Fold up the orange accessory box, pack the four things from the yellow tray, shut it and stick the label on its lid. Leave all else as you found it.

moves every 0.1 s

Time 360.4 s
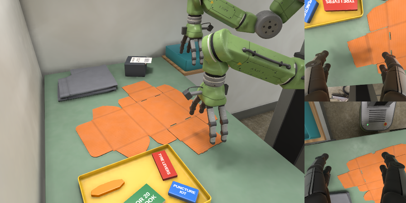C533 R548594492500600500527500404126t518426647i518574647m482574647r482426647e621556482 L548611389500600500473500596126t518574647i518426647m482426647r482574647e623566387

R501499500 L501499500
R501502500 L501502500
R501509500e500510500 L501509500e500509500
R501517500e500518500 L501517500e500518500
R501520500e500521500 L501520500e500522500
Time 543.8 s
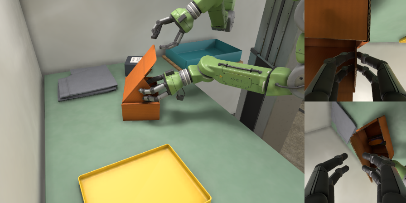C533 R511567463425566495563569464034t518475647i518525646m482525646r482475647e589563526 L496606428407536493509502400000t518507644i518494643m482494644r482507644e612568384

R496498485514487500500
R496497486514487501500
R496497486514487501500
R496498486514487501500
R497498487512488501500
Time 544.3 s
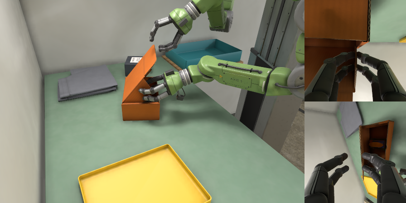C533 R509566455426567496567574498034t518475647i518525646m482525646r482475647e585561519 L496606428407536493508502400000t518507644i518494643m482494644r482507644e612568384

R498498491508493500500
R499499497503497500500
hold
hold
R505509501499501502500t500503500i500498500m500498500r500502500
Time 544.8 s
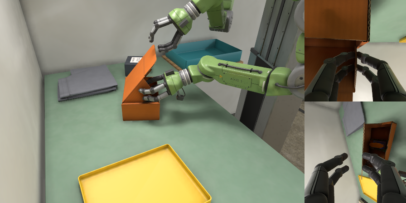C533 R508566454425566495566575504034t518475647i518525646m482525646r482475647e584561517 L496606428407536493508502400000t518507644i518494643m482494644r482507644e612568384

R508518501500502504500t500503499i500496499m500496499r500505499
R503520500500502504500t500508498i500489497m500488497r500512497
R495517500t500504500i500497500m500496500r500504500
R491514500t500503501i500498501m500498501r500503501
R492511500t500502501i500499502m500499502
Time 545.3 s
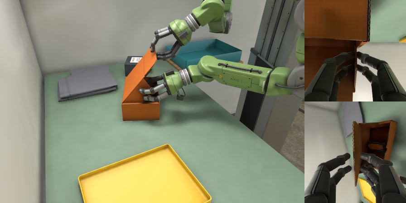C533 R507575454423563497563577503022t518481646i518519646m482519646r482482646e585564521 L496606428407536493508502400000t518507644i518494643m482494644r482507644e612568384

R495506500t500501500i500499500m500498500r500502500
R498502500t500508497i500489496m500488496r500512496
Rt500502499i500498499m500498499r500502499
Rt500505499i500493498m500493498r500507498
Rt500508498i500489497m500489496r500511496
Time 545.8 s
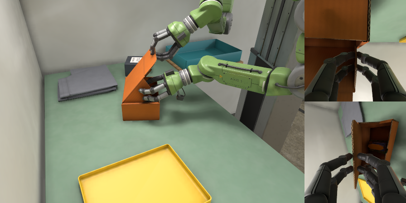C533 R506576454423563497563577503008t518488645i518511644m482510644r482490644e585564521 L496606428407536493508502400000t518507644i518494643m482494644r482507644e612568384

Rt500513495i500482493m500482492r500518492
hold
Rt500509496i500486494m500485493r500517492
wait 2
Li500519490
R501500500
R506505500
R511510501500500499500
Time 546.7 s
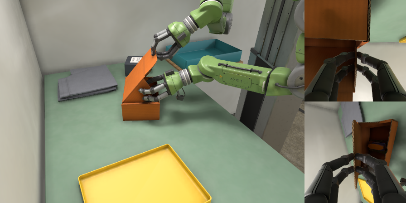C533 R507577454423563497563577502000t518492644i518506643m482506643r482492644e585564521 L496606428407536493508502400000t518507644i518494643m482494644r482507644e612568384

R512513501
R510514501500500500500
R508517501500500505500
R507518501500500510500
R505517501500500513500
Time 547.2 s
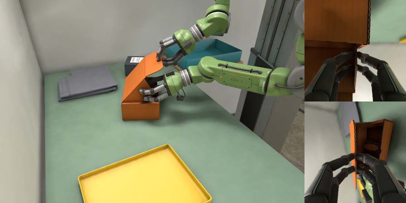C533 R512583454419558497558582502000t518492644i518506644m482506644r482492644e585565527 L496606428407536493508502400000t518508644i518494643m482494644r482507644e612568384

R503514500500499513500
R502513500500499514500
R502512500500500513500i500485492m500484492
R501512500500500511500
R500512500501500508500
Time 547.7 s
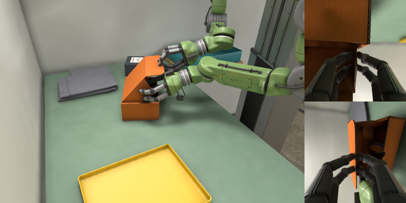C533 R513588454407537496537593501000t518492644i518507644m482507644r482493644e583567532 L496606428407535493509502400000t518508644i518494643m482494644r482507644e612568384

R499511500
R499508501500500500500
R502501501501500494500
R505495501501500488500
R505492501501500488500
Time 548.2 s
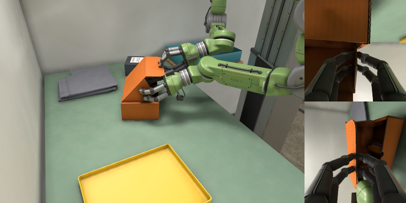C533 R514589454408540496540592501000t518492644i518507644m482507645r482492644e583567532 L496606428407535493508502400000t518508644i518494643m482494644r482507643e612568384

R504493501501500492500
R502496501
hold
Rt500507497i500484491m500483490 Li500519489m500524486r500477487
hold
Lt500488494i500515492m500519490r500482491
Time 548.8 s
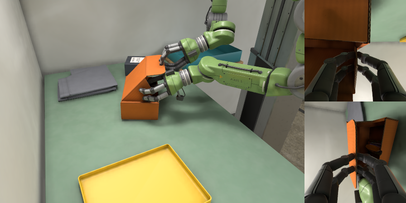C533 R514587454411546496546589502000t518492644i518507644m482506645r482492644e583566532 L496606428407535493508502400000t518508644i518494643m482494643r482506643e612568384

Lt500496498i500505497m500507497r500494497
L502501499t500501500i500499500m500500501r500501500
L515500499500502503500i500499500m500499500
L529499499499504506500m500501500r500499500
R501500500500499499500 L537494495498504503500t500499499i500499500m500500499r500499499
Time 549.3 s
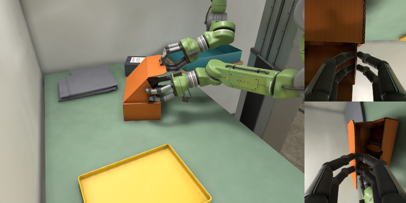C533 R515587454411546496546589502000t518492644i518507644m482506644r482493644e583566532 L501605428405531495505501400002t518510645i518493644m482492644r482509644e613566378

L535490487498503497500t500503499i500496500m500497499r500502499
L520492473498500489500t500512501i500487501m500487501r500512501
Re500499500 L504495463497497484500t500514502i500482502m500483502r500516503e554487527
Ri500484491r500516493 L496494461498495482500t500511502i500486502r500513503e556493562
L492492463498496482500t500503501i500496501m500496501r500505501e538499578
